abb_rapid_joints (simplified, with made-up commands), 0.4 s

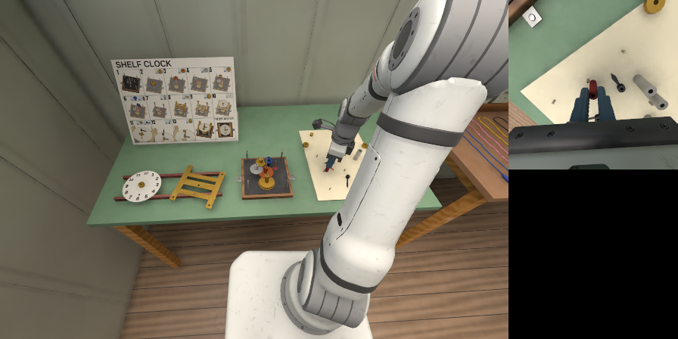R joints 17 19 123 0 38 -82, 468 -125 49, 0 0 -100, 91 -42 0, 12. Torso joints 410. Camera -2 150 625, 60 0 -80, 0 -100 0
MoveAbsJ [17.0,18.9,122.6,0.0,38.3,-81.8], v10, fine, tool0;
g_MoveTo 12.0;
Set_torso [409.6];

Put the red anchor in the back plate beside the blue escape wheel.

MoveAbsJ [16.6,16.4,121.7,-0.1,41.7,-80.9], v30, fine, tool0;
g_MoveTo 0.3;
